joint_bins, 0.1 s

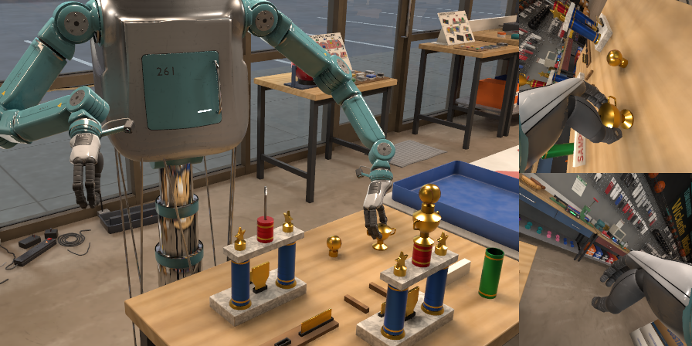R joints 4 43 -25 135 -6 -81 65, 423 -280 321, 34 -3 -94, 88 -34 33, 34, tips 15 22 124, 21 71 125, 4 72 125. L joints -7 57 -26 63 133 -31 -126, 314 501 54, 26 19 -95, -59 81 0, 50, tips 15 -14 124, 21 -79 126, 4 -79 125. Torso joints 519. Base. Camera 1491 -384 781, -85 37 -36, 39 92 1

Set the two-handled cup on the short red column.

128 128 128 128 128 128 128 90 128 128 128 128 128 128 128 128 128 128 128 128 128 128 128 128 127 128 125 128 128 128 128 128 129 128 128 128 128 128
